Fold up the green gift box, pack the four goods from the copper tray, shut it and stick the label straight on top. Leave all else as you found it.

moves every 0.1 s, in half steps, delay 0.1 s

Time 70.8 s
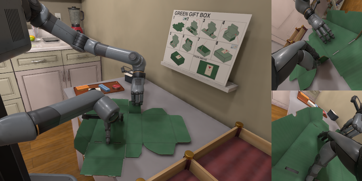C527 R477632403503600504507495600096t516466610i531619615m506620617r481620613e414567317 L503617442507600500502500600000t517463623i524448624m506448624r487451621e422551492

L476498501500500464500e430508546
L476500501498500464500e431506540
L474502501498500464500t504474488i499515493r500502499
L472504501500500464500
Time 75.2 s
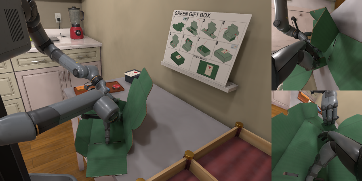C527 R476632402502600504509496599096t516465610i531619615m506618618r481620613e413567316 L474619441571571499494507600000t514463623i524449624m506448624r487448621e367557505

R490454497498516502500t500505504m500497502 L484524502496500520500e520484517
R484438500502516500500t500506505m500506498 L488526502496500514500e513492508
R476430497502514500500t500506505m500508497 L492526503t507479491i499511495e506500501
R474420497502514500500 L496520501e504502499
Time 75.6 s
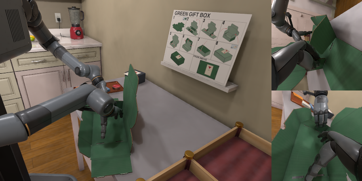C527 R474623402501600504520496598096t516469613i531619615m506613620r481620613e409568313 L471622440564577497494509599000t514462623i524449624m506448624r487448621e369555507

R476422497502514502500m500504498 Le504502499
R486452498t500498499
R496486500 L500512502
R500502502500500500500
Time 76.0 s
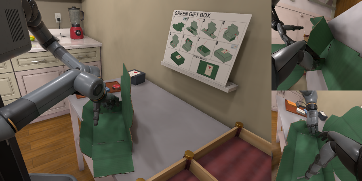C527 R469607401502600505529495596096t517476617i531619615m506620617r481620613e405568309 L471623440563577496494510599000t515462622i524448624m506448624r487449621e369555507

Lt507479492r500506497
hold
hold
hold
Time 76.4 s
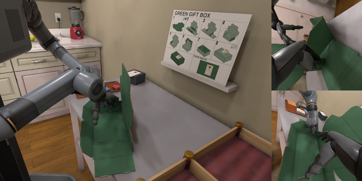C527 R469607401502600505529495596096t517475617i531619615m506620617r481620613e405568309 L471624440563577496494510599000t515462622i524448625m506448624r487449621e369555507

R502502500
hold
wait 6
R459510505502498500500t500498498i500499501m500498501r500497502
R416518510504494500500t500504501i499493505m500492505r501492505
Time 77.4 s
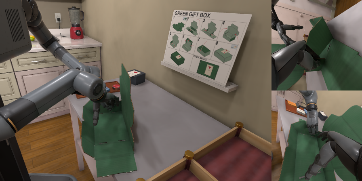C527 R468608401502600505529494596096t517474616i531619615m506620617r481620613e405568309 L471624440563577496494510599000t515462622i524448625m506448624r487449621e369555507

R400518512506494499500t500510504i499488507m500488507r501487507
R402518510506494499500i499487507m500488506r501488506
R404520510506492499500t500508504i499494504m500495503r501495503
R404520512506492499500t500506503i500496502m500496502r500497501
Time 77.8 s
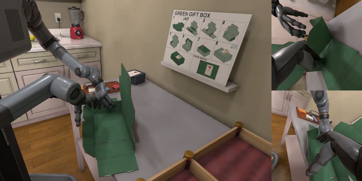C527 R446612404502599510524490597096t517482619i529607623m506608623r482607621e391570305 L471624440563577496494510599000t516462622i524448625m506448624r487450621e369555507

R406520513506494499500t500503502
R412522511504494499500t500503501i500499500m500501500r500498500
R434530510504494500500t500506502i500499500m500499500e450498500
R465538510t500502501i500502500
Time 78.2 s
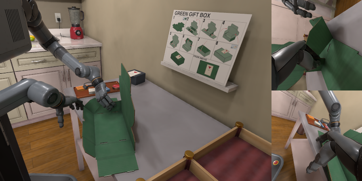C527 R426616406503599514519486597096t517487622i529602625m506607624r482605621e376569302 L471624440563577496494510599000t516462622i524448625m506448624r487450621e369555507

R497546508502498500500t500502501i500501500
R519546506t500499500i500504499
R527524507
R527498507
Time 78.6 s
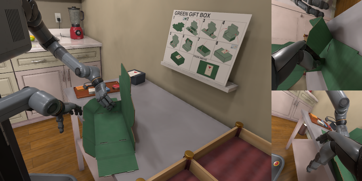C527 R426626408502599515518484597096t517489623i529604624m506606625r482605621e374570304 L471624440563577496494510599000t516462622i524448625m506448624r487450621e369555507

R528486505
R526486505
R526488505
R525488507
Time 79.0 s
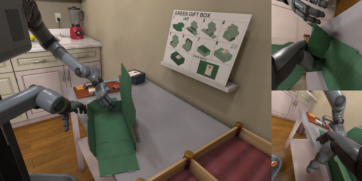C527 R431623409503599515518484597096t517489622i529603624m506606625r482605621e379571305 L471624440563577496494510599000t516462622i524448625m506448624r487450621e369555507

R523492507
R523494507r500501500 Lt507480492i499513494m500506497r500504498
R524496505
R522496505
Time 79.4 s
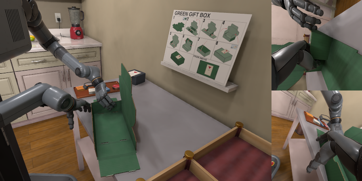C527 R436621411502599515518484597096t517489622i529603624m506606625r482604621e383571306 L471624440563577496494510599000t516462623i524448625m506449624r487450620e369555507

R514498504r500502500
hold
hold
Rr500502499 L496510500503498488500t506477491i499514494
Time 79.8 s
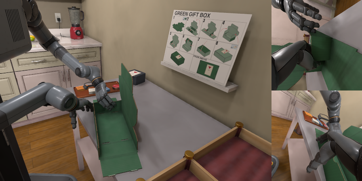C527 R439621411503599516518484597096t517489622i529603624m506606625r482605622e386572307 L471624440563577496494510599000t517462623i524448625m506449624r487450620e369555507

L496512498505496476500t506476489i499515493m500507496
L494512497505496472500t506475489
L494512499508494471500i499516493r500504498
L494512499508494471500
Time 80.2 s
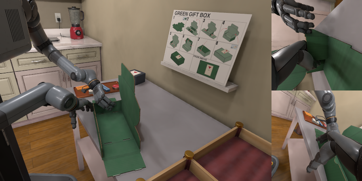C527 R439621411503599516518484597096t517489622i529603624m506606625r482605621e386572307 L471624440576565501493507599000t517462622i524448625m506449624r487450620e363558503

R502500500 L494514497508494471500
L495518495511486473500
L493524495517478476500t502475489m500506497r500503499
L492528499514484482500
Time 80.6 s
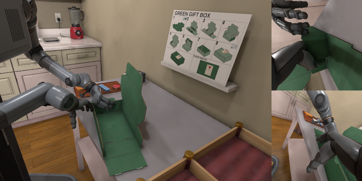C527 R438621411503599516517484597096t517489622i529603624m506606625r482605621e386572307 L472622440586549514482503598000t519462623i524448625m506449624r487450621e349567484

hold
hold
Rr500501499
hold
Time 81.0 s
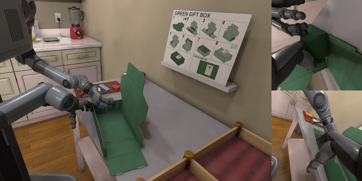C527 R438621411503599516517484597096t517489622i529603624m506606625r482604621e386572307 L471622440586549517480502598000t518461622i524447625m506448624r487450621e347568480

R506502497r500503499 L494530503505496493500
R510504487 L487528506504490500500
R510504483500502500500 L487528506504492502500
R503502490500508500500 L494526501504500497500
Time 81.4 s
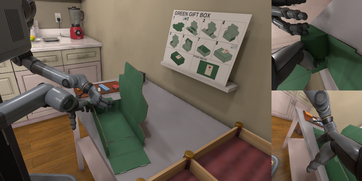C527 R439621409503599516517484597096t517489623i529603624m506606625r482606621e386571306 L470622441582553521475501597000t518461622i524447625m506449624r487450621e345569476

R496500503498514502500 L498524498503510492500
R491500511498518502500 L501522494503520492500
R488502515500522500500 L505522495503524494500
R488502515500524500500r500501500 L507522493503526494500
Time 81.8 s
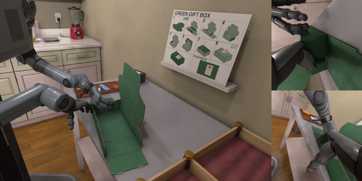C527 R437621410504599515528484595096t517489623i529603624m506606625r482606621e380572307 L471623439584553514483501599000t518461622i524447625m506449624r487451620e348568481

R491502511500522500500 L507522493505524495500
R495502507500516500500 L505522495505518495500
R500502504500510502500 L502522498503512494500
R502502502
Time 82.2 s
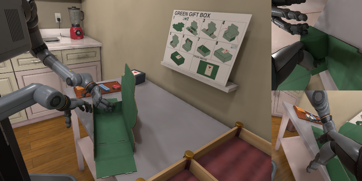C527 R435621412506599515541484590096t517489622i529603624m506606625r482606621e369575313 L472623436585553502497501600000t518461622i524446625m506449624r487451620e358563496

Rr500500499
Rr500500499
Rr500500499
Rr500500501
R502500498
R502486484 L499522506503500494500
R500472464500502500500t500498499i500503499m500502500r500503500 L497522508502496496500
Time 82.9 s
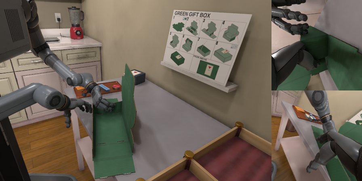C527 R435621411506599514542484590096t517489622i529603624m506606625r482605621e368574313 L472623436585553501498501600000t518461622i524446625m506449624r487451620e359562497

R500472448504510499500t500492496i501509496m500508497r499508497 L497522510500496496500
R504482438509518495500t500486494i502514493m500512494r499508495 L497522510500496496500
R508490433511524493500t500483491i502519488m500516489r498516489e431466471 L497520512502494496500
R515494431511528493500t500483489i502518487m500514489r498517487e428466483 L497520510502494496500
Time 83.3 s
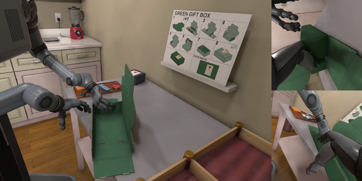C527 R435616401509598517548480586096t517482620i529609622m506612622r482612619e361570306 L472623437584554504494501600000t518461622i524447625m506449624r487450620e357563495

R524496438509530495500t500488490i502514487m500514489e437474500 L499520508
R535496448506530497500r499508494e452488516
R548498458502530498500t500496496m500505496r500504496 L499520506
R559500467498530500500
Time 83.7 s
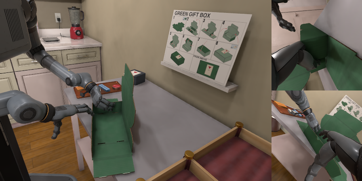C527 R441614386518596522566472569096t517464607i532629607m506630608r480629606e347565307 L472623438584554507492500600000t518461622i524447625m506449624r487450621e355564493

R565500476496530503500
R567504480493530507500
R566508486490530513500
R568514490488530515500
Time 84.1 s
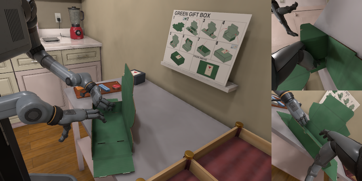C527 R455615380518597514582477553096t517463606i532629606m506631608r480630604e351572321 L471623438584554507491500600000t518461622i524447625m506449624r487450621e355564493

R569518492488530517500
R565518494490530519500e574528539
R543512497492520513500e555514509
hold
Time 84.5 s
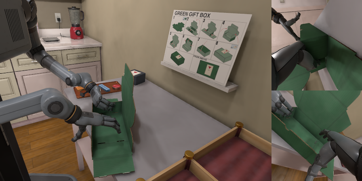C527 R469618377507600503594492535096t517463606i532629606m506631608r480631604e364578330 L471623438584554507491500600000t518461622i524447625m506449624r487450621e355564492

hold
hold
R504500502
hold
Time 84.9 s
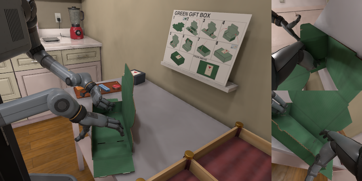C527 R469618377506600502594493534096t517463606i532629606m506631608r480631604e364578330 L471623438584554507491500600000t518461622i524447625m506449624r487450621e355564493

R510504483500498502500
R523508446500496504500
R536512420497496506500
R541514410497496508500
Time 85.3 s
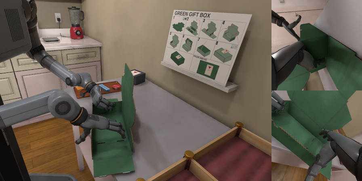C527 R472620369505600502593495536096t517463606i532629606m506631608r480631604e368577323 L471623438584554507491501600000t518461622i524447625m506449624r487450621e355564493

R546512421497496508500
R555508448
R559508479500498502500
R557506511
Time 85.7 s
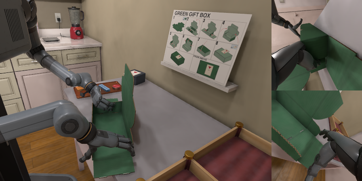C527 R483622355500600500593500538096t517463606i532629606m506631608r480631604e379576316 L472623438584554507491500600000t518461622i524447625m506449624r487450621e355564493

R540504533
R512502548
R488500545
R478500530
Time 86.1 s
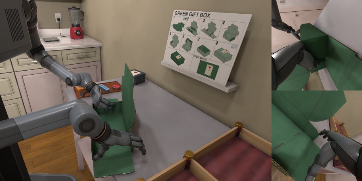C527 R489623361500600500592500538096t517463606i532629606m506631608r480631604e384577320 L472623438584554507491500600000t518461622i524447625m506449624r487450621e355564493

R476502513
R475502503
R480502500
R490502499
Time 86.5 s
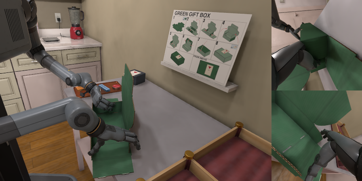C527 R483623364500600500592500538096t517463606i532630606m506631608r480631604e378577321 L471623438584554507492500600000t518461622i524447625m506448624r487450621e355564493

hold
hold
R494502499
R486504500
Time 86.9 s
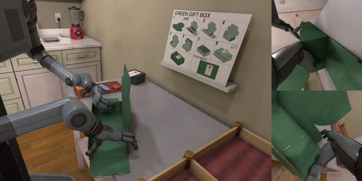C527 R482623364500600501592500538096t517463606i532630606m506631608r480631604e378577321 L471623438584554507492500600000t518461622i524447625m506448624r487450621e355564493

R484504500
R486504500i500500501
R492504499
R498502500
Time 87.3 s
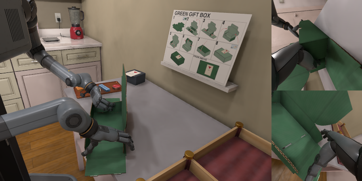C527 R479623364500600501592500538096t517463606i532631606m506631608r480631604e375577321 L471623438584553507492500600000t518461622i524447625m506448624r487450621e355564493

hold
Ri500498501
R500502500498502502500
R494502501498514502500i500498501
R488502502500524500500
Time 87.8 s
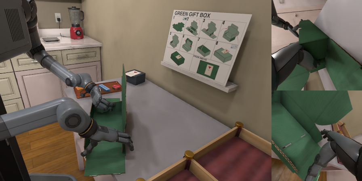C527 R478623364500600500593500538096t517463606i532630606m506631608r480631604e374577321 L471623438585553507492500600000t518461622i524447625m506448624r487450621e355564493

R487502510500528500500
R488502519500530500500e481506536
R491504525500532500500e491504525
R495506528500528500500e500504518
